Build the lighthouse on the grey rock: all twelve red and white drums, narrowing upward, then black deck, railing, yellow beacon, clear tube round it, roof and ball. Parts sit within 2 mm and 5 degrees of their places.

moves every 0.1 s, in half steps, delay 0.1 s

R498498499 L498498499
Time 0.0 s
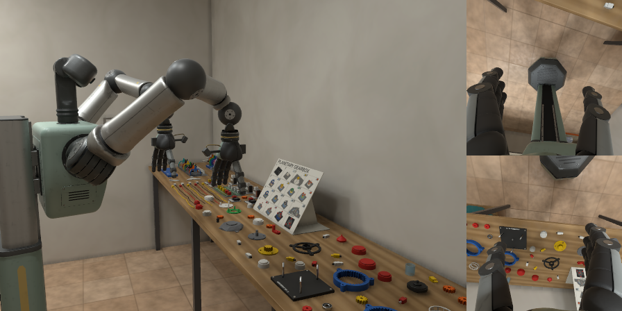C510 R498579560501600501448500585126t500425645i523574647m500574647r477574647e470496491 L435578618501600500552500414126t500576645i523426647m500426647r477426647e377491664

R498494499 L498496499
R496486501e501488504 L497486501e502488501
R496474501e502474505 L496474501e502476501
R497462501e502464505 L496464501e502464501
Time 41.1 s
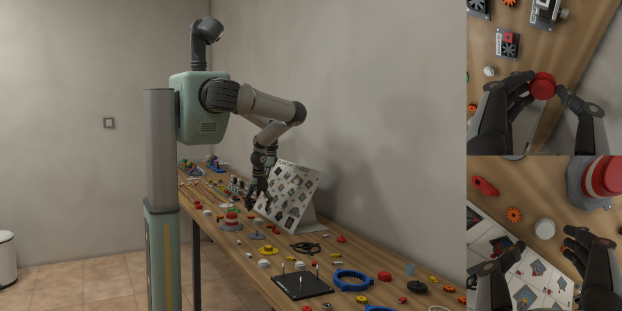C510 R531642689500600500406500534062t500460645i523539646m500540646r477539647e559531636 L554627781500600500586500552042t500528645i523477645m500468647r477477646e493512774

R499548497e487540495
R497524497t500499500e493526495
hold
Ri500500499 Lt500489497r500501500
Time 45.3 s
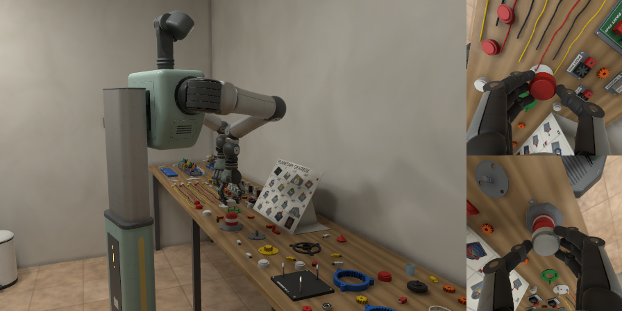C510 R499625677499600500400499508045t500471645i523524646m500533647r477524646e539519625 L487627771500600500569500572042t500528645i523477645m500468647r477477645e429512747

hold
hold
hold
Lt500491498i500501500m500512498r500500501
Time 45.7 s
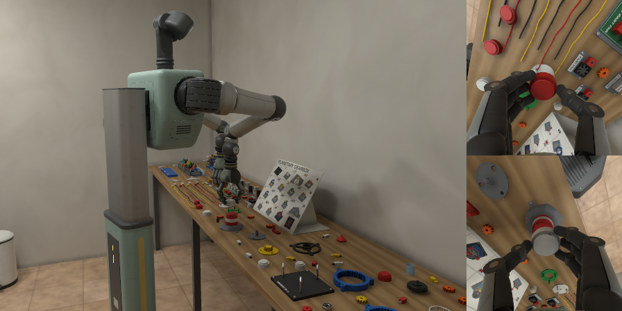C510 R498624676500600500400500508045t500471645i523524646m500533647r477524646e539519625 L486626770501600500569499572042t500528645i523477646m500468647r477477645e428512747

Lt500492498i500501499m500510498r500499501
R501508496 Li500500499m500511498
R504526495 Lt500493498
R506540496 Lm500512497
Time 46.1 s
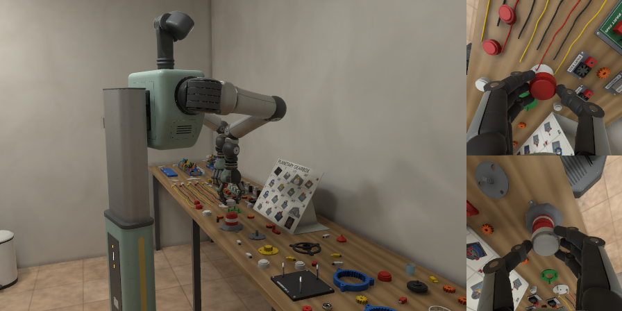C510 R499627677499600500400499508045t500471645i523524646m500533647r477524646e539521625 L486626770500600500569500572043t500528645i523477645m500468647r477477646e428512747

R503542497 Lm500513497r500501500
R503534499 Lt500492498i500501500
R501524498 Lt500491498
R499512497 Lm500513497r500501499
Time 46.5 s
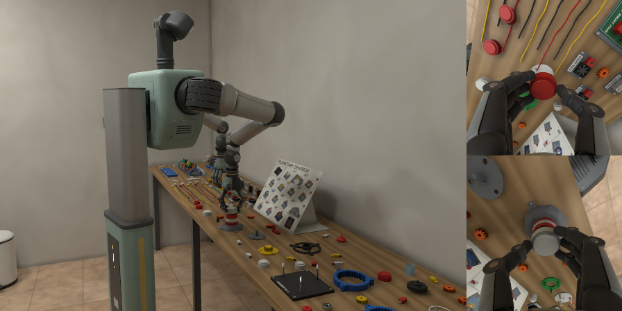C510 R500634677499600500400499508045t500471645i523524646m500533647r477524646e537526625 L486627770500600500569500572043t500529645i523477645m500468647r477477646e429512747

R497504497
Li500501500
hold
Lt500490497r500501500
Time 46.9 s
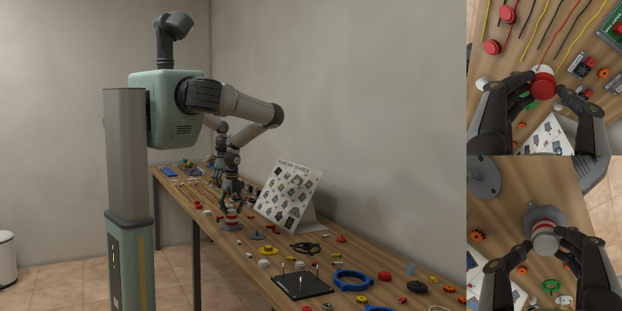C510 R499635677499600500400499508045t500471645i523524646m500533647r477524646e537526625 L486626770500600500569500572043t500529645i523477645m500469647r477477645e429512747

hold
Li500502499
Rt500507499i500498499m500491499r500498500 L499496496m500514497
Rt500503500i500499500m500497500r500499500 L501496485
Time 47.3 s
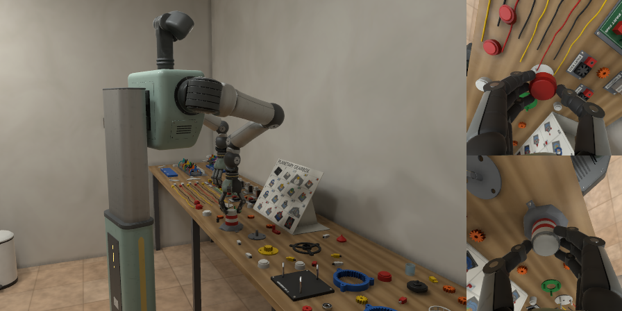C510 R499635677499600500400499508045t500470645i523524646m500533647r477524646e537526625 L486626770500600500569500572042t500528645i523477645m500468647r477477645e429512747

R501498498501500498500t500499500i500501500m500501500r500501500 L503496473
L505494455t500489497i500502500
Ri500502500m500501500r500501500 L507494439r500502500
Rt500499500i500502500m500501500r500501500 L509492427
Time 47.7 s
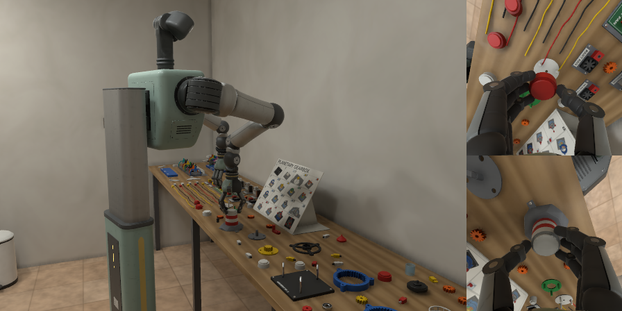C510 R499635677500600500400500508048t500469645i523525646m500535647r477525646e537526625 L488626761501600500569499572042t500528645i523477645m500468647r477477645e427512747

R499496496t500497500i500504500m500503500r500503500 L510492419499500502500
R499480496t500493499i500508500m500506499r500509500 L509492416
R502462494500504500500t500491500i500512501m500508500r500512501 L511494415
R515454482500510500500m500506500r500510501 L509494414t500490498i500501500r500501500
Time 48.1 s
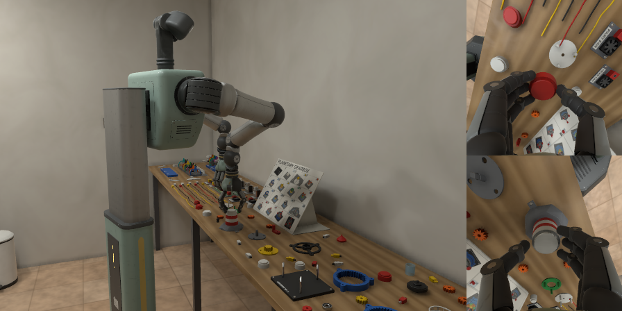C510 R500630676500600500401500510061t500462645i523535647m500541647r477535647e538524625 L490625742500600500569500572042t500528645i523477645m500468647r477478646e429512747

R532454465500516500500i500507500m500502500 L509494414r500500499e528500493
R552466444500518500500m500499500r500503500 L511492415t500491498r500500499
R568478429500518500500m500498500e555478430 L511492415m500513497r500499500
R573488420500518500500t500499500m500497500e554480420 L511494417
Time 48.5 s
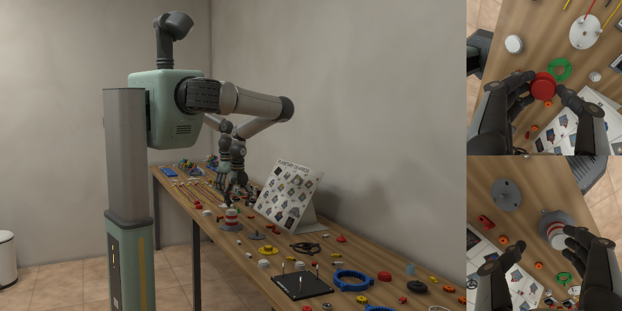C510 R512624663500600501403500524064t500460645i523539646m500541647r477539647e549519613 L493624723500600500569500572043t500528645i523477646m500468647r477477645e434512745

R576494419500520500500 L511494417r500501500
R576502419500520500500 L511494417
R576504419498518499500 L511492417
R573504420498518499500 L509492416
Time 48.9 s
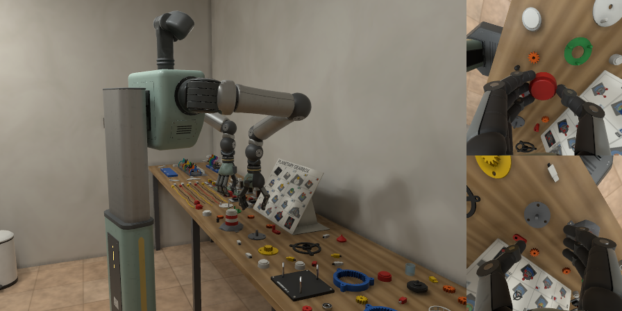C510 R527624648500600500407500536062t500459645i523539646m500540647r477539647e559516592 L495623708500600500569500572043t500528645i523477646m500468647r477477645e442514742

R575502421500518500500e523490406 L509494416
R576504419500518500500e518484407 L511494417
R576504419500520500500 L511494417e556508467
R573504420500520500500 L508494424e552504468
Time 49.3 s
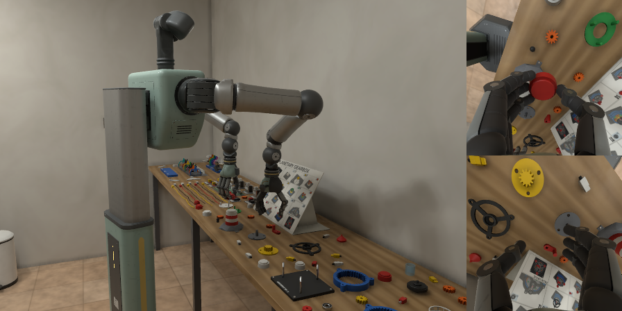C510 R544625630500600500413500549062t500459645i523539646m500540647r477539647e563514571 L498622689500600500569500572043t500528645i523477646m500468647r477477645e453516736

R573502420500518500500 L506494434
R574504418500518500500 L504496448
R573502422500518500500 L504496465
R573502422498520499500 L500498481
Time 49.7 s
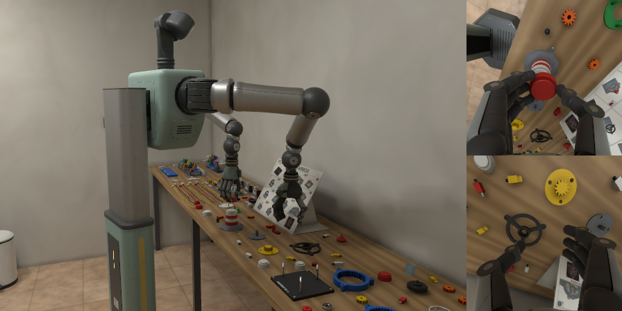C510 R561626612500600501421499561062t500459645i523539646m500540647r477539647e562512551 L499621678500600500569500572043t500528645i523477646m500468647r477477645e461517731

R572504424498520499500
R574504423500518500500
R574502424501518498500e488494457
R573502422499520497500
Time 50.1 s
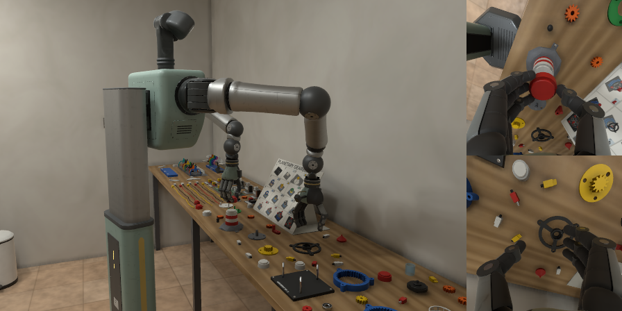C510 R580627593500600500432500573062t500459645i523539646m500540647r477539647e558512538 L499621677500600500569500572043t500528645i523477646m500468647r477477645e462517730

R573502422498518499500
R573504422500518500500
R574502423501520498500
R575502421501520498500
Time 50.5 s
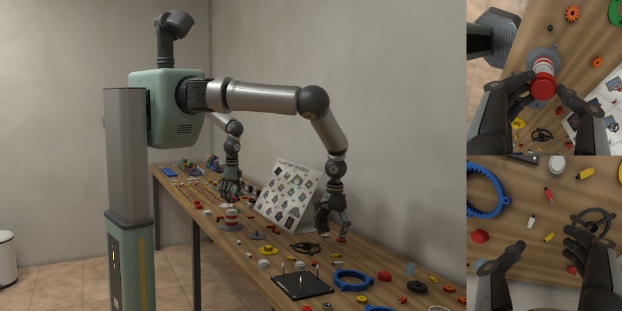C510 R594628578500600500442500581062t500459645i523539646m500540647r477539647e556512531 L499621677500600500569500572043t500528645i523477646m500468647r477477645e461517730

R574502423498518499500e502502507
R573502422498518499500e505506515 L497498501
R574500424501518498500e510510520
R572502424501520498500e510524527
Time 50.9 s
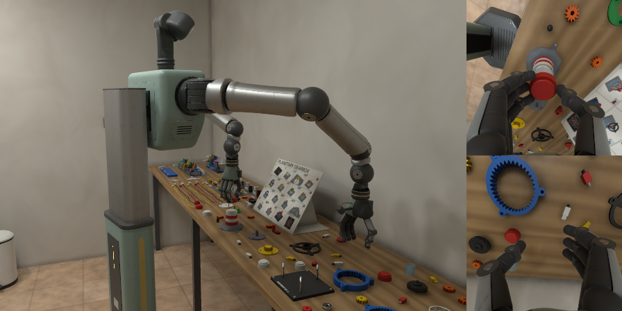C510 R611629560500600501453499589062t500459645i523539646m500540647r477539647e556513532 L500621677500600500569500572043t500528645i523477646m500468647r477477645e461517730

R568500429498520499500e509536539
R551500442498516499500
R538500460499510497500
R518498479499506497500
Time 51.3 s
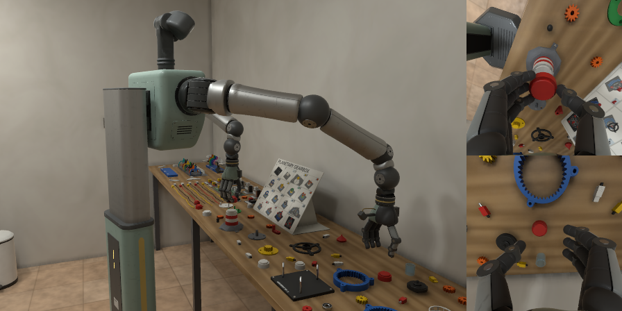C510 R624630547500600500464500593062t500459645i523539646m500540647r477539647e558519539 L500621677500600500569500572043t500528645i523477646m500468647r477477645e461517730

R502496494
R498496499
hold
hold
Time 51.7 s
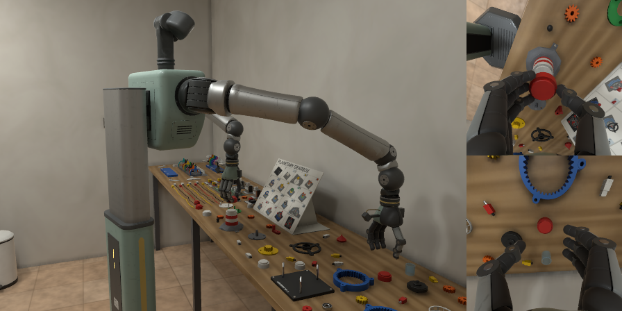C510 R625630546500600500465500594062t500459645i523539646m500540647r477539647e558520540 L500621677500600500569500572043t500528645i523477646m500468647r477477645e461517730

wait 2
R493496502
R492494504 L495500502
R493494502
hold
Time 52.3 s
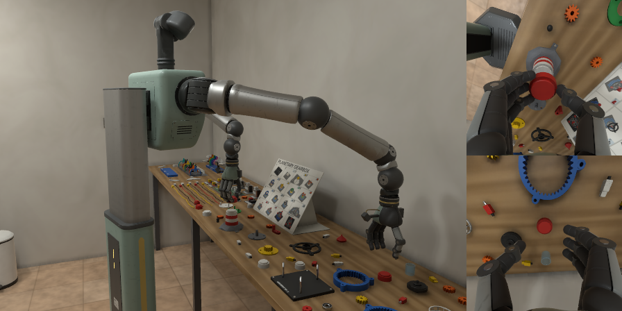C510 R624630547500600500465500594062t500459645i523539646m500540647r477539647e558519539 L499621677500600500569500572043t500528645i523477646m500468647r477477645e461517731

L497498501
hold
R496500501t500501500i500499500m500499500r500499500 L497500501
R496516501t500504500i500496500m500495500r500496500 L496516499
R497538501t500508499m500496499 L496534499
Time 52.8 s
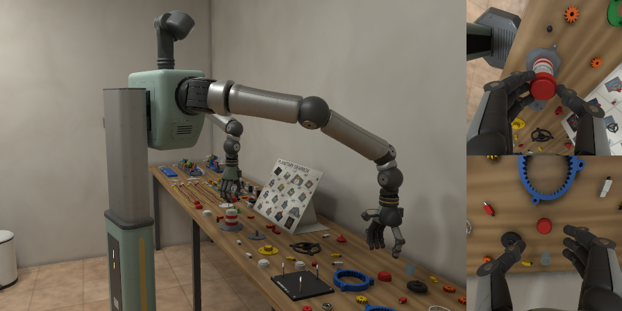C510 R624631547500600500465500594060t500460645i523538646m500538647r477538647e558521540 L499623677500600500569500572043t500528645i523477646m500468647r477477645e461518730

R498566499t500501500i500499500m500499500r500499500 L497542501
R498582499t500501500i500499500m500499500r500499500 L497542501
R496572499i500499500m500499500r500499500 L496532501
R496550501 L496520499
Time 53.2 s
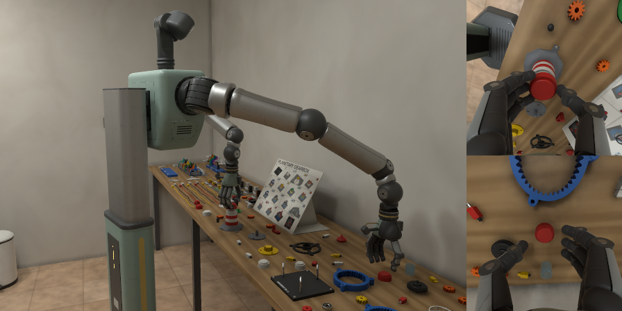C510 R624647547500600500465500594055t500463645i523536646m500536647r477536647e557535552 L499631678500600500569500572043t500528645i523477646m500468647r477477645e461524729

R496524501i500499500 L496508499
R496504501
hold
hold
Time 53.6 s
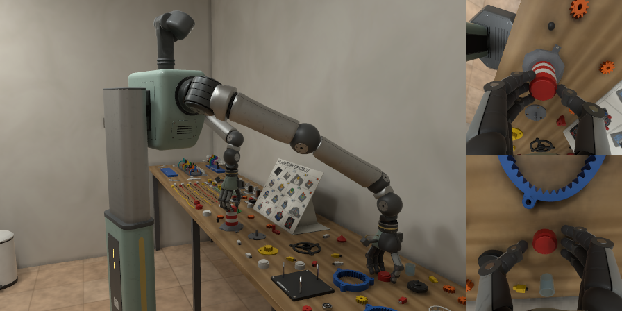C510 R625651547500600500465500594054t500463645i523536646m500535646r477536647e556541556 L499632677500600500569500572042t500528645i523477646m500469647r477477645e461525729

hold
R494494500t500501500i500499500m500499500r500498500 Lt500492498i500502499m500511498
Rt500505500i500495500m500495500r500495500 Lt500497499i500501499m500504499
Rt500508500i500492500m500492500r500492500 Lt500501500i500499500m500499500r500499500
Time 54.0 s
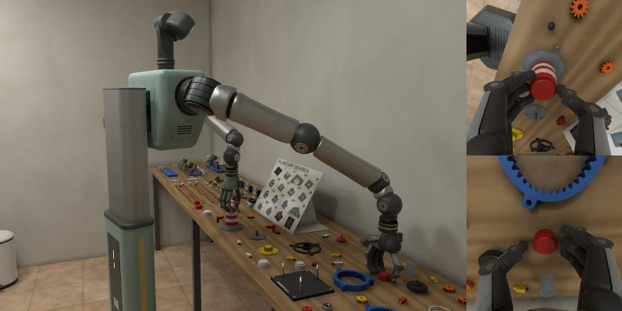C510 R624651546500600500465500594050t500465645i523533647m500533647r477533647e556540555 L499632677500600500569500572044t500529645i523477645m500468647r477477645e461525729

Rt500511500i500489500m500489500r500489500
Rt500505500i500495500m500495500r500494500 Lt500501500i500498500m500499500r500498500
Rt500505500i500495500m500495500r500495500 L498496499t500501500
R494492500t500506498i500498499m500496499r500497499 L498484499t500503500i500497500m500497500r500497500
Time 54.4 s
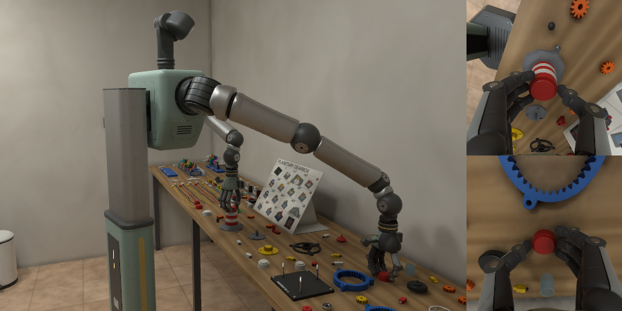C510 R624651547500600500465500594039t500471645i523525647m500528647r477525647e556540555 L499632677500600500569500572047t500531645i523476645m500466647r477476645e461525729

R494488500t500518494i500492498m500490497r500491497 L497470501t500507500i500492501m500494500r500492501
R494476500500500500500t500528488i500487496m500483495r500486495 L494460506t500509500i500488501m500491500r500488501
R491458501t500526489m500481494 L489460513i500489501m500494500r500489501e491468514
R489436507t500522492i500492498m500476494 L477468530m500498500
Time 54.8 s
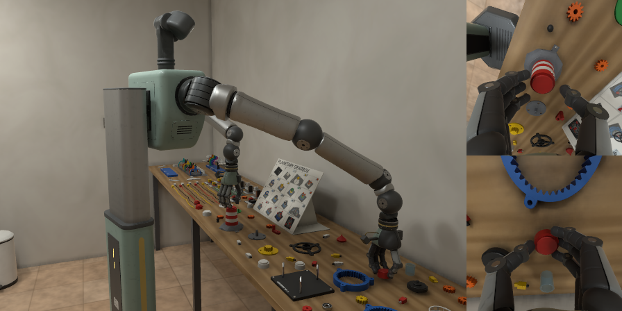C510 R624646547500600500465500594035t500477643i523518644m500530647r477519645e557534550 L498625679500600500569500572061t500538645i523465646m500459647r477465646e460520731

R482420515t500519494i500495499m500477494r500492498 L466478547m500501500
R468418531t500517494i500496499m500478494r500493498 L454492562m500502500
R454424545t500516495i500498500m500480495r500494499 L450502569m500503500
R444436561t500514496i500499500m500484497r500496499e492452457 L449508571
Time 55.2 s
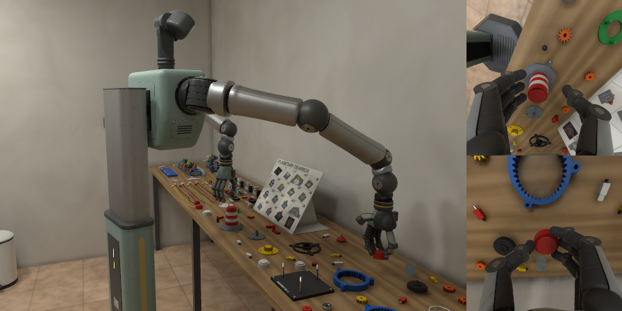C510 R617628554501600500465500594036t500476644i523518645m500530647r477518645e556518534 L488623693500600500569500572061t500539645i523463646m500461647r477463647e447516740

R440452568t500513496m500484496e493468472 L452512570
R436464571t500511497i500499500r500497499e497478484 L452516570
R434472572t500510498i500501500m500486497 L454518570
R431476575t500509498r500498500 L451518572
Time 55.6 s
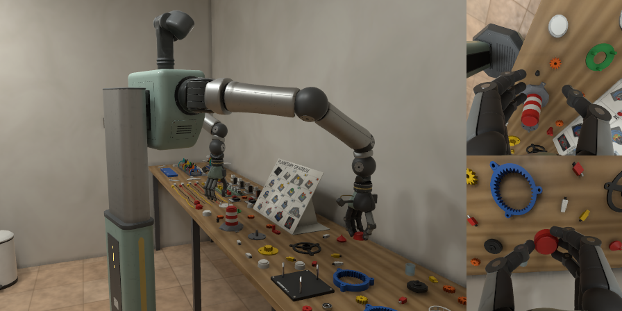C510 R605621568501600500465500594036t500476644i523518645m500530647r477519645e554512528 L479626707500600500569500572060t500540645i523463646m500462647r477463647e431516746

R431480573t500508498r500499500 L450518569
R435482570i500501500m500488497 L454516564e438494512
R440484568t500507498i500502500m500489497 L460514558e448492509
R454486552t500506498r500500499 L472510543e462496506
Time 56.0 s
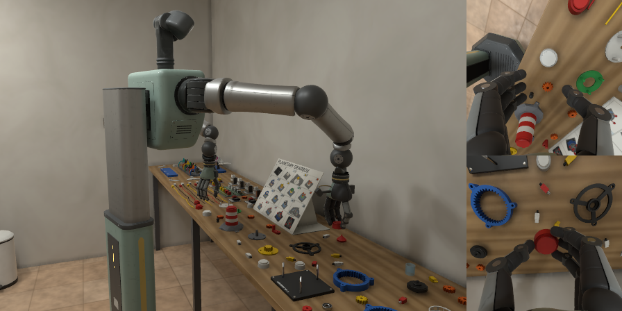C510 R590617585500600500465500594037t500475645i523520645m500530647r477519646e555512529 L469630722500600500569500572060t500540645i523463646m500462647r477463647e416515749

R466490535m500487497 L479506529e478496503
R481494517i500499500m500486497 L488502515e489496502
Rt500509497i500498500m500485496r500498500
Rt500511497i500497500m500484496
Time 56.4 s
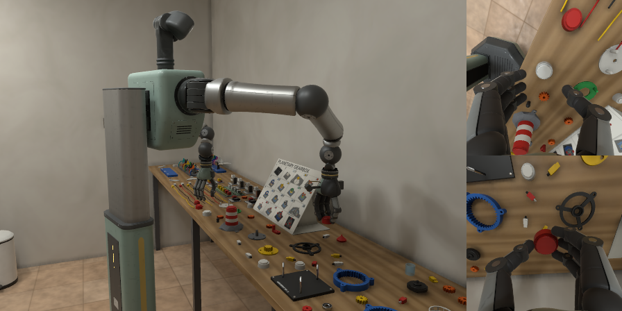C510 R587616589500600500465500594037t500475645i523520645m500529647r477519645e556512531 L467631725500600500569500572060t500540645i523463646m500462647r477463647e413515749

Rt500512496r500498500
Rm500484496r500497500
Rt500511497r500498500
R499500497m500485497
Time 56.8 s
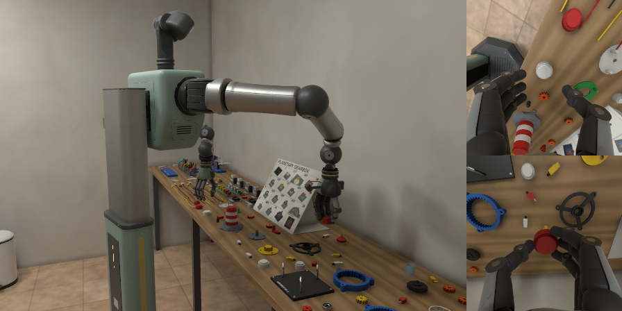C510 R587616589500600500465500594036t500475644i523519645m500529647r477518646e556512531 L467631725500600500569500572060t500540645i523463646m500462647r477463647e413515749

R501500498t500509498i500499500m500487498r500499500
Rm500488498
Rt500508498i500501500m500489497
Rt500507498m500489497r500500499
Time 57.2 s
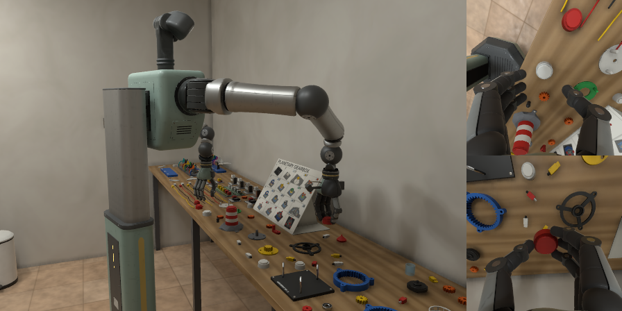C510 R588617588500600500465500594037t500475645i523519646m500529647r477519646e556512531 L467631725500600500569500572060t500540645i523463646m500462647r477463647e413515749

Rt500506499m500490498r500501500
Rt500505499i500501500 L498510499t500499500i500501500r500501500
Rt500506499m500487497 L498530499t500494500i500503500m500503500r500503500
L500556500t500499500i500501500m500501500r500501500
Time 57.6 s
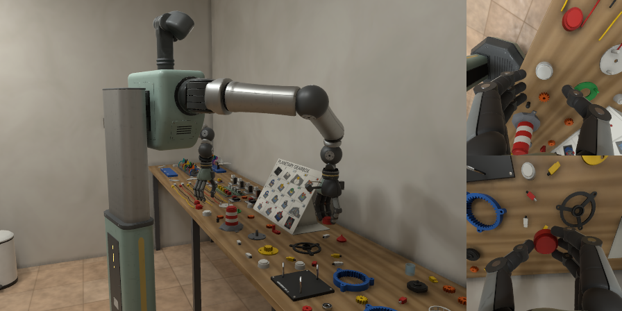C510 R588617588500600500465500594037t500474645i523520646m500529647r477519646e556512531 L467636725500600500569500572057t500537645i523464646m500463647r477464647e414516749

L500578500t500494500i500503500m500503500r500503500
Rm500489497r500499500 L500576500t500501500i500499500m500501500r500499500
L498558499i500499500r500499500
L498536499i500499500r500499500
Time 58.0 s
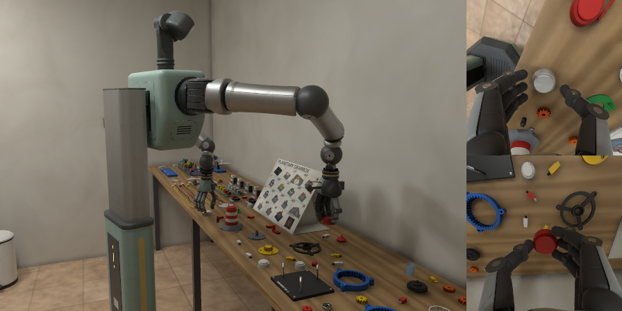C510 R588617588500600500465500594037t500474645i523520646m500529647r477519646e556512531 L467650725499600500569501572055t500536645i523464646m500464647r477464647e419525747

hold
Rt500506498m500491498 L498500499
hold
hold
